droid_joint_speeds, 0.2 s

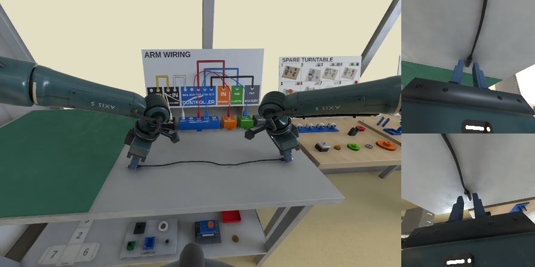R joints 118 41 -128 103 -89 92 -35, 459 -310 25, -1 -47 -88, 100 0 -1, 22. L joints 118 22 -126 99 -78 90 -23, 452 192 26, 0 48 -88, -100 -1 0, 22. Torso joints 231. Base. Camera 117 -4 375, 81 -4 -59, -5 -100 0

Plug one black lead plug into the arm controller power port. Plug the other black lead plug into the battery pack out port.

[-0.09, 0.00, -0.02, 0.00, -0.07, -0.07, 0.04, 0.80, -0.08, -0.02, -0.03, 0.00, -0.06, -0.06, 0.05, 0.80, 0.000, 0.000, 0.000, 0.00]
